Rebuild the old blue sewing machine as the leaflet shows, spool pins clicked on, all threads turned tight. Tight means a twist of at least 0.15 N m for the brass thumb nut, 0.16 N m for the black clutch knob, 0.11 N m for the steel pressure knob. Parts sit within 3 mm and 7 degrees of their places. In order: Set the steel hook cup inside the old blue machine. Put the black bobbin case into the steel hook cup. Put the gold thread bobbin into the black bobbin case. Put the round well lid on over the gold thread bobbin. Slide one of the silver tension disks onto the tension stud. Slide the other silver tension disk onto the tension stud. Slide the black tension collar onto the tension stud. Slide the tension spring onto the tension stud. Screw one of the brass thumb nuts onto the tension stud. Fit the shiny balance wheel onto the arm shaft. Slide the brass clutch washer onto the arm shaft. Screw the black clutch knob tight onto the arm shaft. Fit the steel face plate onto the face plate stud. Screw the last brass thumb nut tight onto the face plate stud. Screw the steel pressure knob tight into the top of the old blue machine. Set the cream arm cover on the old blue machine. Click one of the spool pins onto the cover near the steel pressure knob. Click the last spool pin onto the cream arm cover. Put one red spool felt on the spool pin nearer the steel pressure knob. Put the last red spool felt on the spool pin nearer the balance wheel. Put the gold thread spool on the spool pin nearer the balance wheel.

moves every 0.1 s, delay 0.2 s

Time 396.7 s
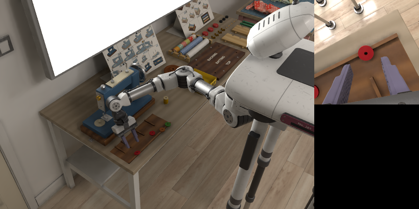C542 R470800515534591474423511437046e533734564

hold
hold
R504511497
R509522494
R510525493499500500500
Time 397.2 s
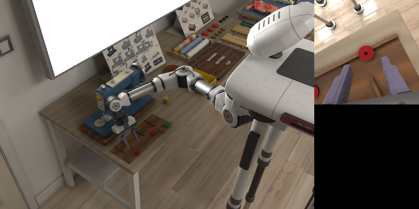C542 R470800515534591474423511437046e533734564

R508521494
R506516495
R504511497
R502506498
R501502499
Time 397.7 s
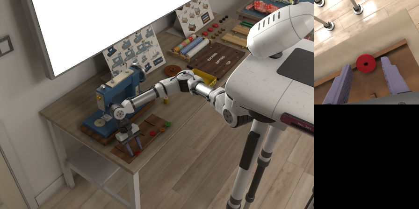C542 R474811512534590474423510437046e535741564

hold
R501501500500500500497
hold
hold
R500501499500500499497
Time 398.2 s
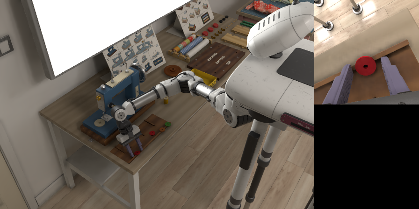C542 R474812512533591474423510437046e536741565

hold
R500501499500500500497
hold
R500501500500500500497
hold
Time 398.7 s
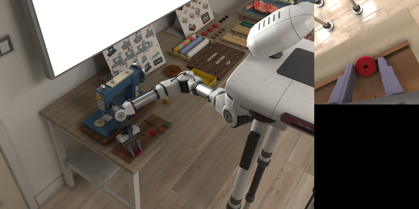C542 R474812512534590474423510437036e536741564

R500500500500500500497
hold
R501500500500500500497
hold
hold
